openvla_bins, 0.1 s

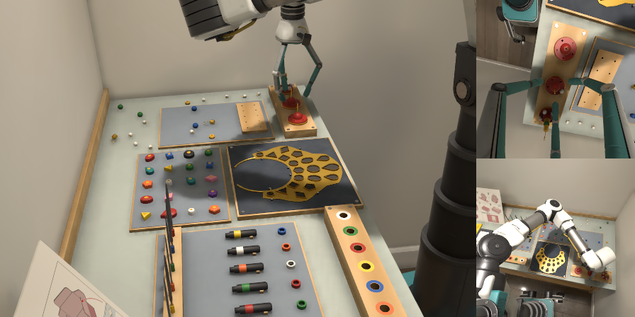R 140 -175 1409, 4 85 53, -98 -6 17, 62, tips 0 -37 199, 32 19 200, -32 18 200. Base. Camera 658, -4 -85 -53

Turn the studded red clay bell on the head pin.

128 130 129 128 128 128 91 128 128 128 128 128 128 128 128 128 128 128 128
